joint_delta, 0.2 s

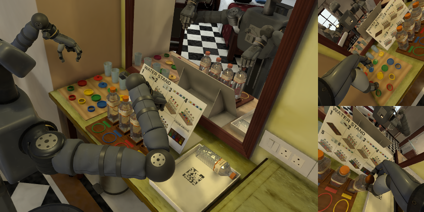R joints 96 56 -74 120 69 -91 64, 510 -216 240, 0 0 -100, 100 -5 0, 12, tips 16 28 124, 15 65 125, 7 45 63, -10 43 56, -22 42 51. L joints 52 63 -10 119 84 -102 15, 448 317 278, 0 0 -100, -90 43 0, 53, tips 15 -13 124, 24 -80 125, 6 -81 125, -10 -40 66, -22 -39 60. Torso joints 641. Base. Camera -126 -820 966, 59 53 -62, 71 -70 7

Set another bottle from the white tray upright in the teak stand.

R492495493508482489535488t502519494i503483494m500500500r500500499l500500500 L499501501501501500500499t500500500i500500500m500500500r500500499l500500500 B500500500
